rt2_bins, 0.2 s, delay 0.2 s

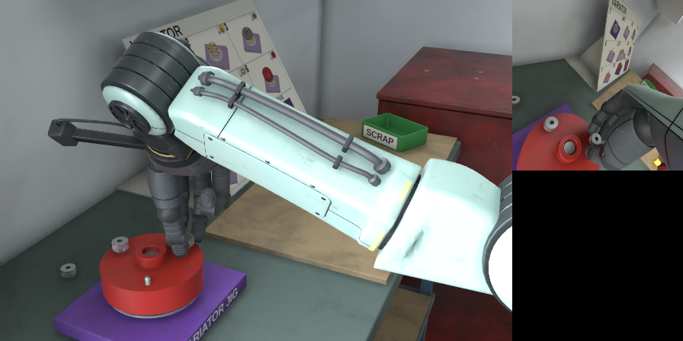R 613 -51 893, 1 0 -100, 32 -95 0, 15, tips 20 39 148, 31 73 150, 8 74 150, -13 48 79. Camera 237 451 1278, 44 -79 -43, -88 -48 0

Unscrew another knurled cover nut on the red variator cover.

0 128 127 128 129 129 143 255 129 132 126 127 122 127 128 127 126 128 129 126
